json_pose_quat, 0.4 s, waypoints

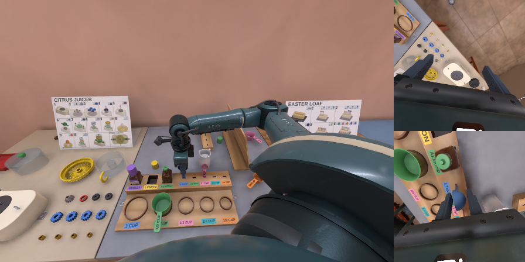R 392 -226 113, 0 0 -100, 80 -60 0, 32. L 420 332 401, -1 0 -100, 0 100 0, 110. Base. Head -40 38. Camera 96 -55 565, 61 -50 -61, -64 -77 0
{"right": {"position": [0.392, -0.226, 0.113], "rotation": [0.000, -0.895, -0.446, 0.000], "gripper": 0.032}, "left": {"position": [0.420, 0.332, 0.401], "rotation": [0.006, 0.000, -1.000, 0.001], "gripper": 0.110}, "base": [0.000, 0.000, 0.000], "head": [-0.690, 0.659]}

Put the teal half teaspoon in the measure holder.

{"right": {"position": [0.411, -0.259, 0.167], "rotation": [0.000, -0.921, -0.390, -0.001], "gripper": 0.036}, "head": [-0.689, 0.659]}
